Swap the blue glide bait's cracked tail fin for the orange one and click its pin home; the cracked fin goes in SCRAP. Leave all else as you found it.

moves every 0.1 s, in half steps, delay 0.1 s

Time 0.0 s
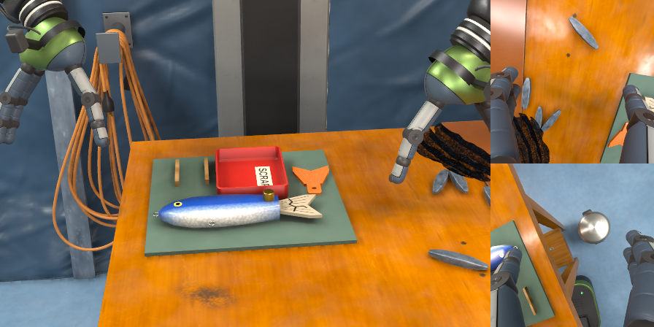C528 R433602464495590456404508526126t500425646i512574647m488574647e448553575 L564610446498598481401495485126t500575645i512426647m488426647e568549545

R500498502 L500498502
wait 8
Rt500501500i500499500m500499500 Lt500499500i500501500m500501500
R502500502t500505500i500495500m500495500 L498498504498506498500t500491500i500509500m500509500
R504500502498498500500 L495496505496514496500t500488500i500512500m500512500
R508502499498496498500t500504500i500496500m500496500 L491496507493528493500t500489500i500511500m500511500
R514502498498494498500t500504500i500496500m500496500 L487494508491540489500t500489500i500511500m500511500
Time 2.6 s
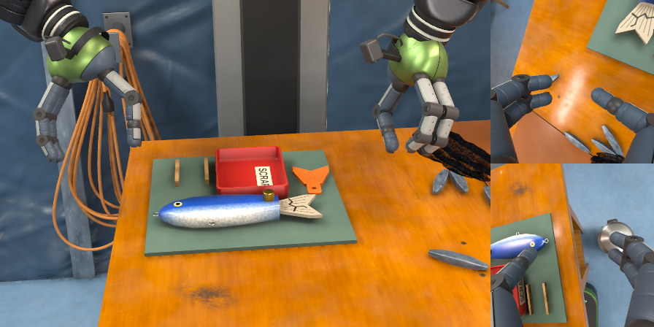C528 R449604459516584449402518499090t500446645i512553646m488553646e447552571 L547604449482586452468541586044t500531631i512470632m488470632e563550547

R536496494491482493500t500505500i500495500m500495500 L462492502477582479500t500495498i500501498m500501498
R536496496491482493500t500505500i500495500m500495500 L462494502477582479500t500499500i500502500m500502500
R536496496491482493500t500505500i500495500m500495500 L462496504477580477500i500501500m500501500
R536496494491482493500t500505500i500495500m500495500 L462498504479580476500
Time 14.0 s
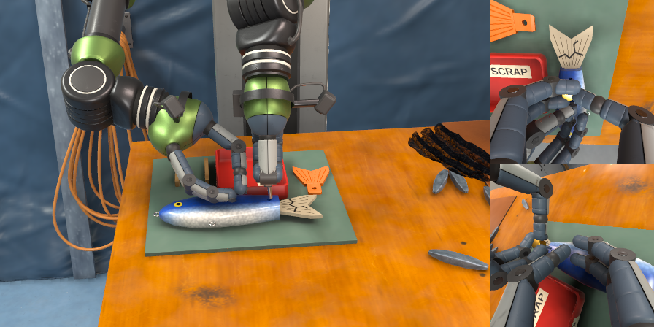C528 R493618452561555443421538452000t500489645i512509647m488504643e450543545 L505617453500600503498503400000t500509627i512500626m488490631e545547543

hold
L502508498
hold
hold
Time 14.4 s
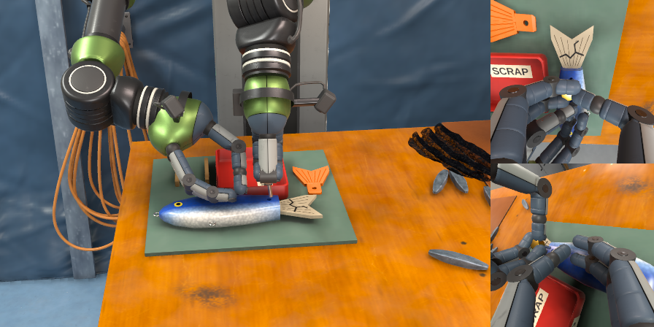C528 R493618452561555443421538452000t500489645i512509647m488504643e450543545 L505617453500600503498503400000t500508627i512500626m488490631e545547544

L502502496504500502500
L500502496506500501500
L500504496510500501500
L500504496512500501500
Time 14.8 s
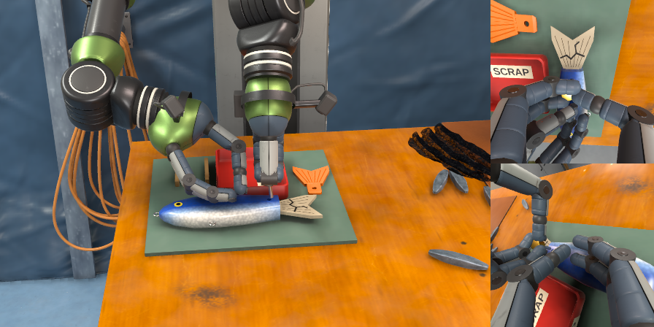C528 R493618452561555443421538452000t500489645i512509647m488504643e450543545 L505618453500600505498505400000t500508627i512500626m488490631e545546543

L500504496514500502500
L500506496516500502500
L500504496516500502500
L500504496516500500500
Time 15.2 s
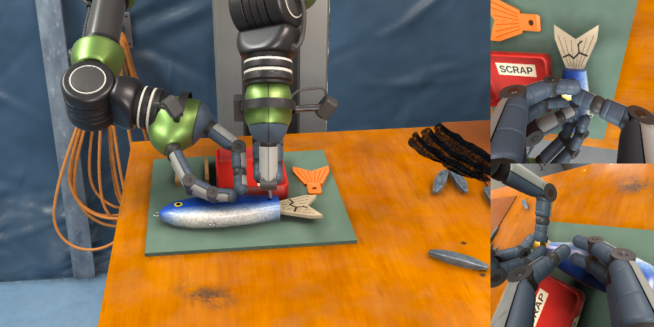C528 R493618452561555443421538452000t500489645i512509647m488504643e450543545 L505618453499599513498513401000t500508627i512500626m488490631e544545539

L500504496512500501500
L500508496510500501500t500488492i500505498m500516491
L502510498t500491495i500502500m500513493
L500510496
